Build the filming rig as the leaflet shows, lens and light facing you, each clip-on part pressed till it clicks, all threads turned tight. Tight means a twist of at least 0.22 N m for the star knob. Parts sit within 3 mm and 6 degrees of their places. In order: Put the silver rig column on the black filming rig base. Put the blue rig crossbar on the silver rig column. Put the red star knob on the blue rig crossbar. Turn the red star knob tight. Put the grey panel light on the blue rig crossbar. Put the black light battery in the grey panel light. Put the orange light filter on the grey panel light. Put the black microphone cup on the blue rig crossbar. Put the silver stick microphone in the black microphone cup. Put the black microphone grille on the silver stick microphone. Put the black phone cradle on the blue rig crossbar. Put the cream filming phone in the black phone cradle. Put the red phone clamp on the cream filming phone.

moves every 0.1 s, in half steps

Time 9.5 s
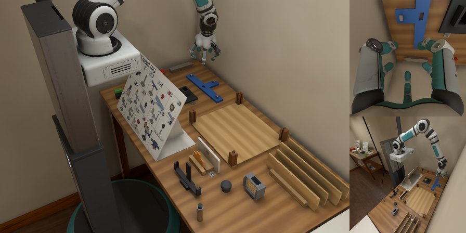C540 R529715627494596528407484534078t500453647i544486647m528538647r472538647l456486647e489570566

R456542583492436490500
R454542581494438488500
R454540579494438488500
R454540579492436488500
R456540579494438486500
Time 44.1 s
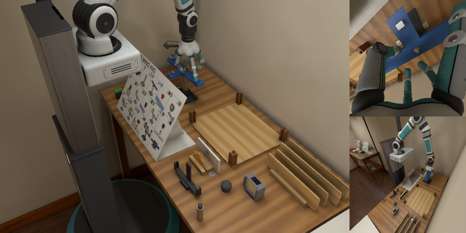C540 R509708589502600505583495555052t500466646i610464632m520527646r480528646l388464630e479553559

R469450535515462478500i504499496
R461456549513452478500l499500499
R458462559509444480500
R454472565506438482500
R450478569504436484500
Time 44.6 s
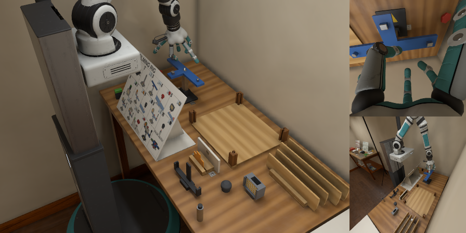C540 R498698605515597519543476587052t500466647i613464629m520527646r480527647l387463629e465544559

R448484571502436484500
R446488573502436486500
R444496574498434488500
R446502571494436490500
R458506559496448494500
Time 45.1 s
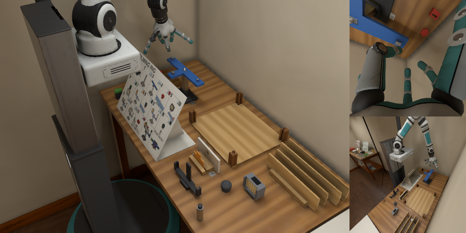C540 R484697626512596525482477596052t500466647i613464629m520527646r480527647l387463629e457546566

R469510541498462498500
R479512529500470500500
R481514525500474504500
R477522533498468508500
R471534543494458512500
